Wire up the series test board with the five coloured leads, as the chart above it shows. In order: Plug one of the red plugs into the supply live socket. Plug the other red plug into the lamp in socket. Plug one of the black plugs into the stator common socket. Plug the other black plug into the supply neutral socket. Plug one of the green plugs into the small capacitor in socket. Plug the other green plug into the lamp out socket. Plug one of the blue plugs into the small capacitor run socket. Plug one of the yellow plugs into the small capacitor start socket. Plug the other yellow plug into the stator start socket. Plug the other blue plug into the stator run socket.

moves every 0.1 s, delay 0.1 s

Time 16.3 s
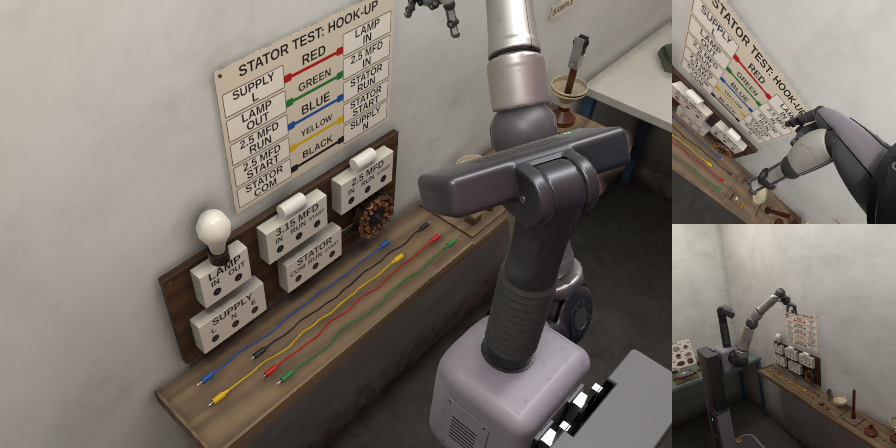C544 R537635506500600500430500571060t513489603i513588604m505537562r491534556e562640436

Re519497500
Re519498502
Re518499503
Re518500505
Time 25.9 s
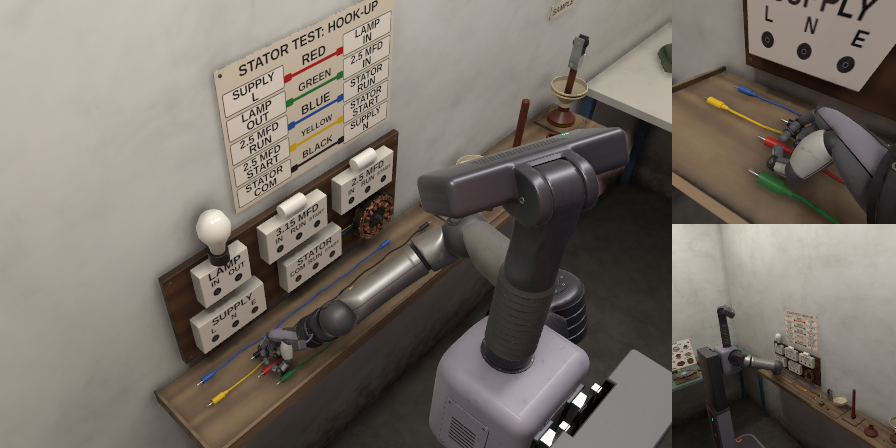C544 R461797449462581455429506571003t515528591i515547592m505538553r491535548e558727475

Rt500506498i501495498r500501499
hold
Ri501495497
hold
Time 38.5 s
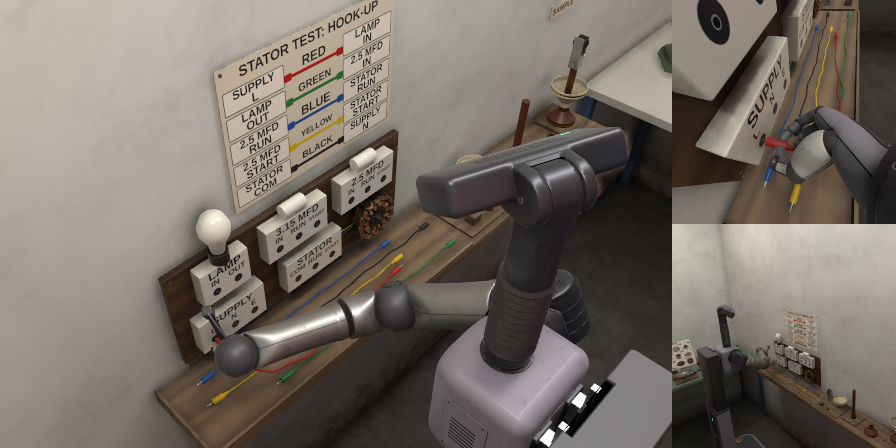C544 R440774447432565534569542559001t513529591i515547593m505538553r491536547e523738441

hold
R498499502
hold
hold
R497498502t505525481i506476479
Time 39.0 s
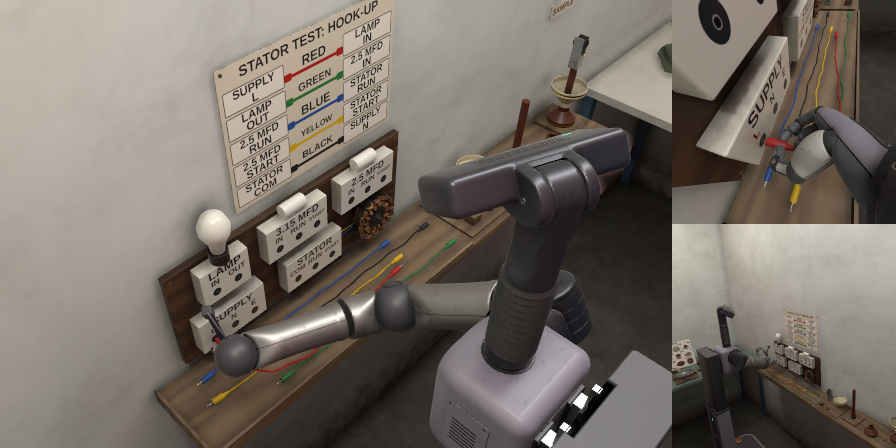C544 R440774447432565534569542559001t513529591i515547593m505538553r491536547e523738440

R496497503t507530475i508473472
R495497504t507531474i508472471
R493497506
R493498507i509470470
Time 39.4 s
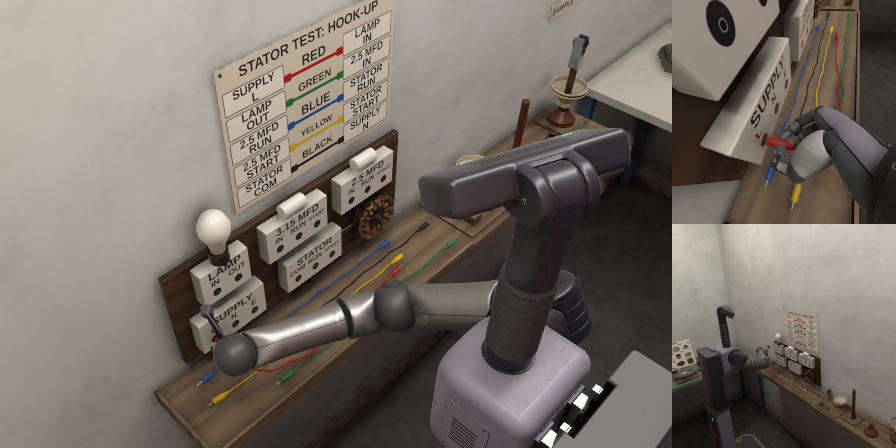C544 R440774447432565534569542559000t512531591i515550593m505538553r491536547e523737440

R493499507i509469469
hold
hold
hold
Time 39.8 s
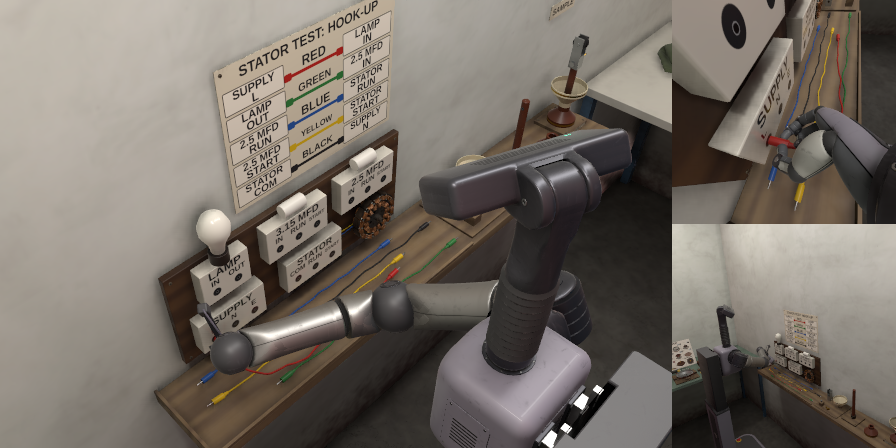C544 R439773447432565534569542559000t511533590i515551594m505538553r491536547e522736440

R496500505
R495500506
R494500506
R494500506
hold
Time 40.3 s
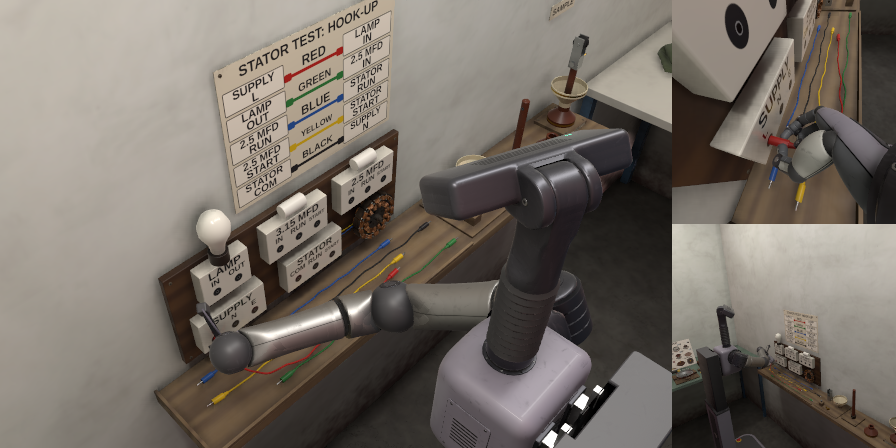C544 R438773448432565534569542559000t511533590i515551593m505538553r491536547e522736439

hold
hold
R499500503t508524479i508470474r500500501
R502500499t505513491i504480487m500499504r500499504
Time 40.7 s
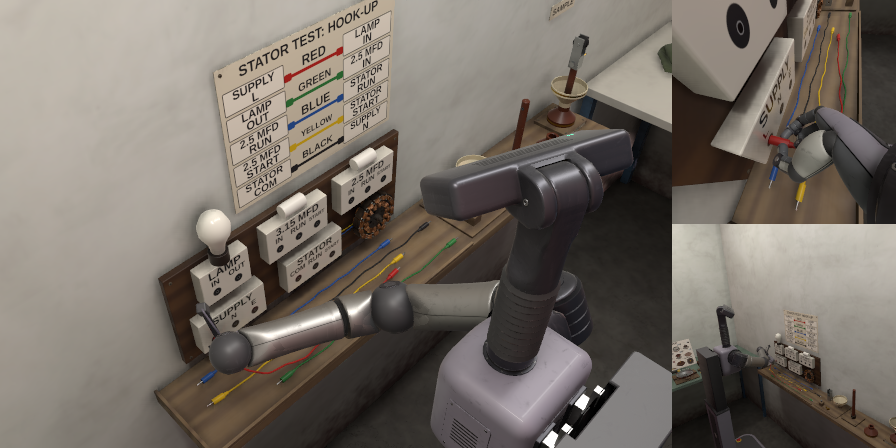C544 R438773448432565534569542559000t511534590i515552593m505538553r491536547e522736439

R503500499t504496500i501498497m500498508r500500505
Rt503489502i500506498m500499507r500498507
Rt503487502i499508498m500500505r500498507
Rt501490501m500500503
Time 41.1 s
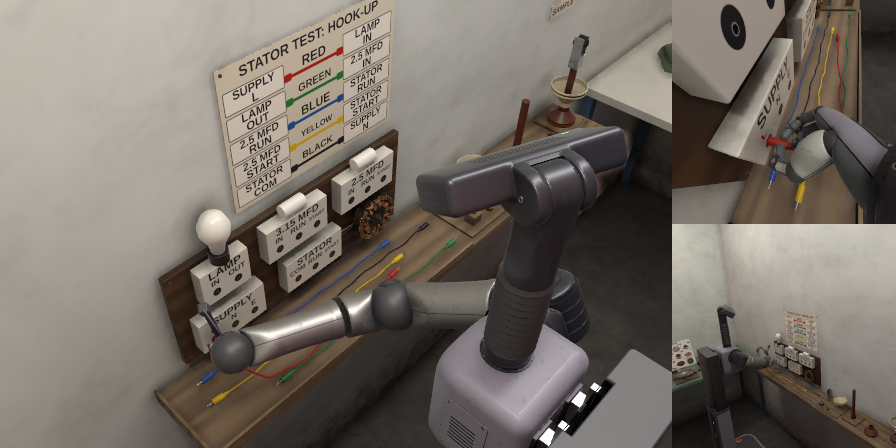C544 R439773448432565534569542559009t514525591i515555591m505537560r491534554e522736440

Rt500496499i499502500r500499505
Rt500500499
Rr501501502
Rt500501500
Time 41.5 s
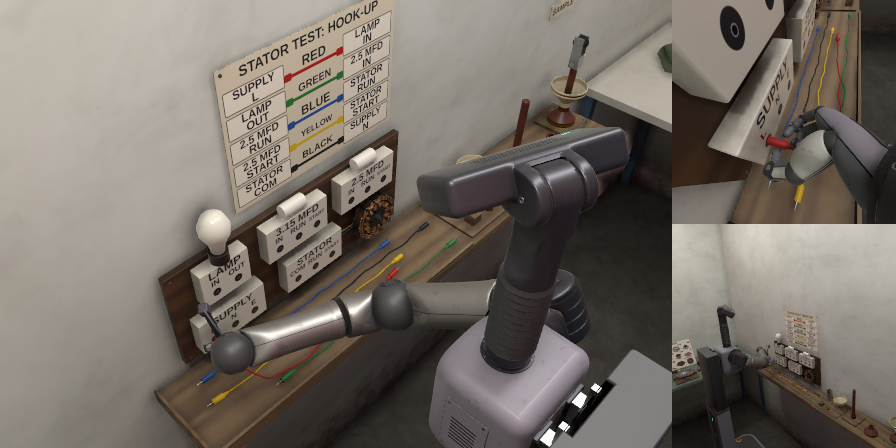C544 R439773447432565534569542559014t515521591i514557591m505536562r492533557e522736440

hold
Rr500501500
R501499499t500503499i501498500r499500499
R502497499t501513495i502488495m500500498r499500498
R508492497t502524487i504479487m500500497r500500497
R516486493t504529481i506475481
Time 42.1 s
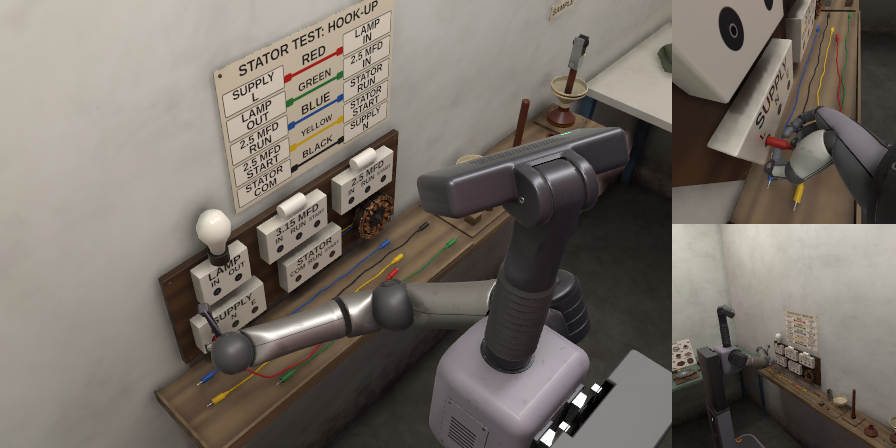C544 R439773447432565534569542559003t515528588i515551589m505536561r491534556e523737441

R528480488501497500500t499492503i498508505m500500502r500500501
R542476485504493499500r500500501
R554474489509486497500m500500502
R561474498514479494500t500494503e536483553
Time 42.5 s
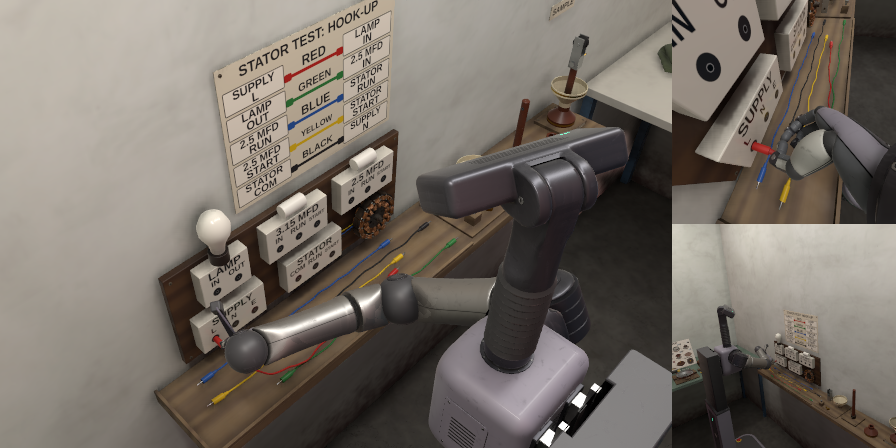C544 R447767444431565533567541561000t515531587i515549589m505536562r492534555e527738446

R562478509517474491500e539463560
R558486519519472488500t500499501e539446559
R552495526520473485500e540447549
R546502531520473484500e544455539
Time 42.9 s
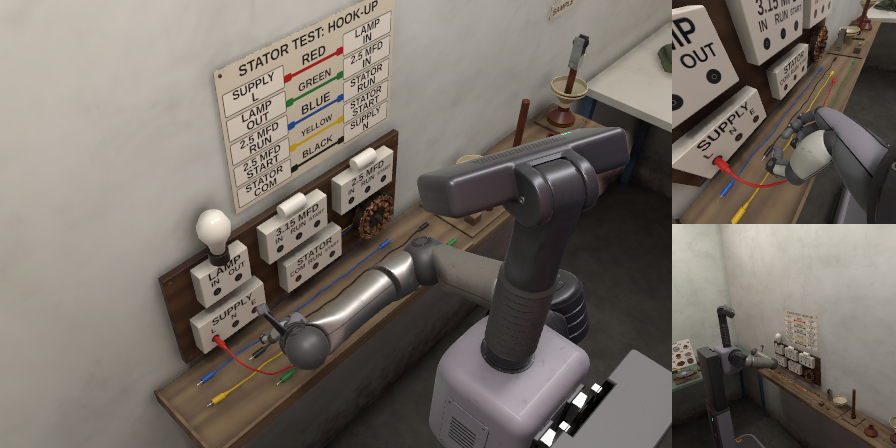C544 R469760447428565524547520586008t515525590i515554591m505536562r492534555e543725469

R541507534520474482500
R538510536519475481500
R536511537519477479500
R535512537519478478500
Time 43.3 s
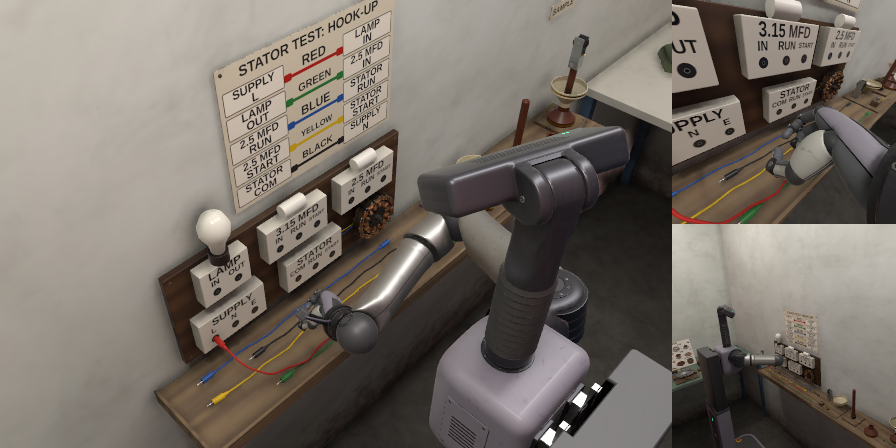C544 R483762458436574520520491598008t515525590i515554591m505536562r492534555e559713478

R534512536519479477500
R533512536518480476500e544481507
R533512536517481474500
R533512536517482473500
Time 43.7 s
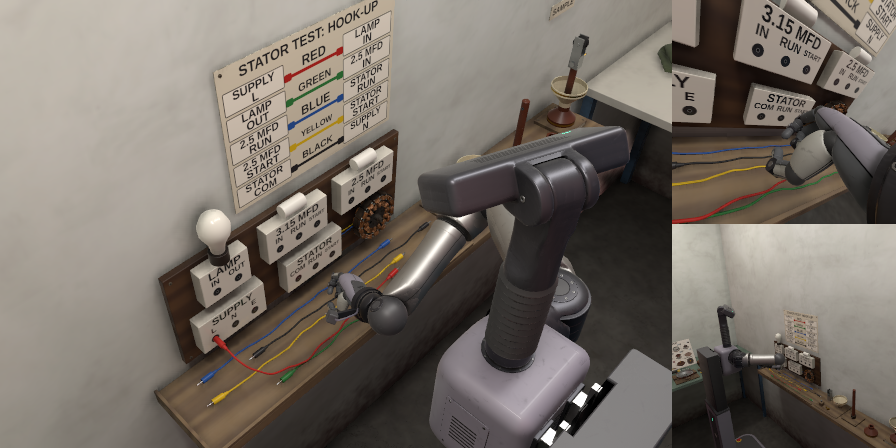C544 R494767470450584523493470595008t515525590i515554591m505536562r492534555e570707481

R533512536516483471500
R532513536515484470500
R532513536514486469500
R532513535513487468500
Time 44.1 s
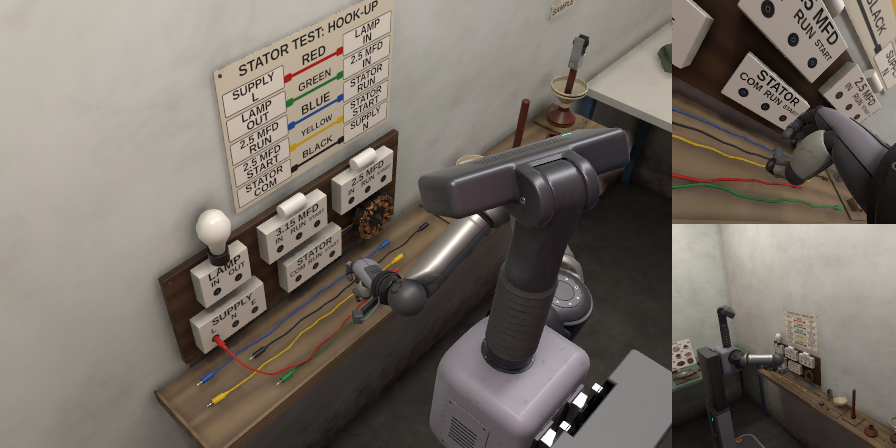C544 R507772484477592533459460582008t515525590i515554591m505536562r492534555e584700481

R532513536511489467500e514489497
R532513536509490466500
R531515536507491465500
R530515536504492464500
